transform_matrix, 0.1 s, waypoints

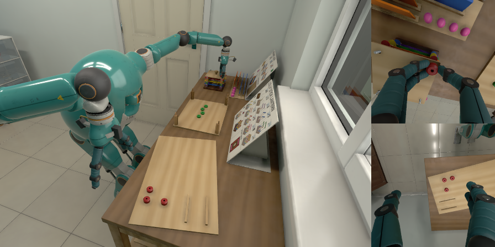R 365 -471 251, 0 0 -100, 0 100 0, 126, tips 0 -75 146, 12 74 147, -12 74 147. L 503 642 124, 1 -1 -100, 25 -97 1, 15, tips 0 16 145, 12 -15 146, -12 -15 146. Base. Camera 673 -791 666, -24 79 -57, 95 31 3
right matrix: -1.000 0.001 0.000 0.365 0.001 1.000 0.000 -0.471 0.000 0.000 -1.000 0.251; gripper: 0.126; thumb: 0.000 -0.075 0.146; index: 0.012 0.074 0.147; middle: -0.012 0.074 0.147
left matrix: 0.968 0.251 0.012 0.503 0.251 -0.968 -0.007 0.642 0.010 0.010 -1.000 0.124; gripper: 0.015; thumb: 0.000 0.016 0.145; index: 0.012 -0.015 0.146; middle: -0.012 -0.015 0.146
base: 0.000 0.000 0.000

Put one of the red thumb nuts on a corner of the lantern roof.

left matrix: 1.000 -0.021 0.015 0.503 -0.021 -1.000 -0.004 0.643 0.015 0.004 -1.000 0.124; gripper: 0.000; thumb: 0.000 0.008 0.142; index: 0.012 -0.013 0.145; middle: -0.012 -0.009 0.143
base: 0.000 0.000 -0.001
